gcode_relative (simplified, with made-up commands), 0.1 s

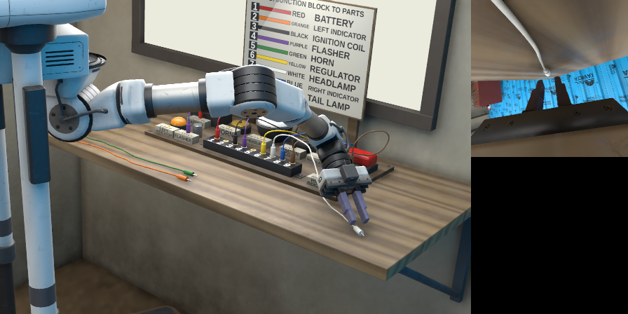R 793 -259 34, -16 -82 -55, 98 -19 0, 22. Base. Camera -218 -1372 727, 49 80 -36, 86 -51 5

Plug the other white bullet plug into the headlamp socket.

G91 G1 X-0.1 Y-0.1 Z-4.1 A0.0 B0.0 C0.0 S17.1
